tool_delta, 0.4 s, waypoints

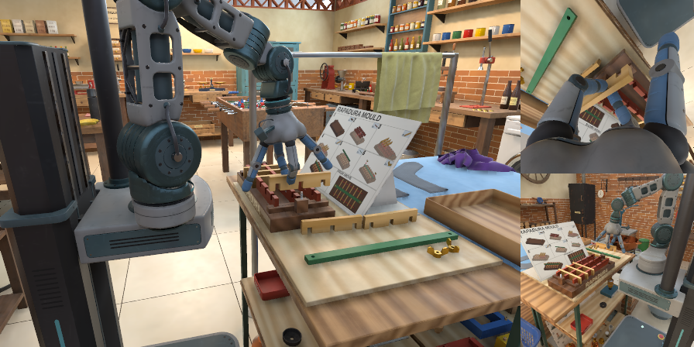R 67 249 733, 16 99 4, -28 0 96, 5, tips 0 -12 156, 107 0 152, 0 12 157, -106 0 152. Base. Camera 1187, 0 31 95, 100 1 0

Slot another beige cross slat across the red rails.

R492601501500499500495t500512493i495500502m500479487r504500503 B500500500
